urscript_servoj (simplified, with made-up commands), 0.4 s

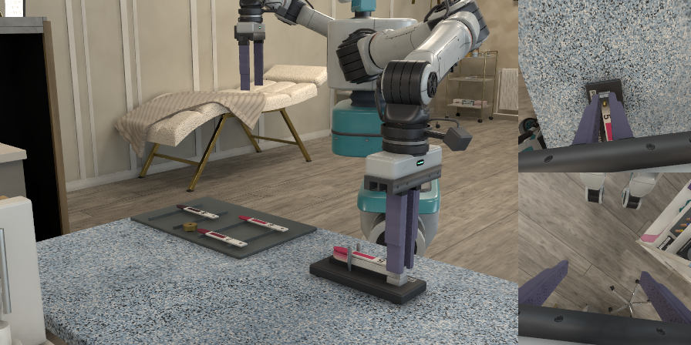R joints 114 17 -84 98 -65 98 -96, 372 -20 234, 0 0 -100, 0 100 0, 128. L joints 70 134 -99 66 -67 75 79, -64 761 52, 0 0 -100, 50 87 0, 16. Torso joints 372. Camera -80 1610 387, 25 -94 -23, -97 -26 -1
right: servoj([1.9882, 0.2950, -1.4743, 1.7178, -1.1393, 1.7174, -1.6669])
right: rq_move(0)
left: servoj([1.2199, 2.3346, -1.7277, 1.1584, -1.1693, 1.3034, 1.3727])
left: rq_move(224)
set_torso([0.372])

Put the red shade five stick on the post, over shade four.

left: rq_move(194)
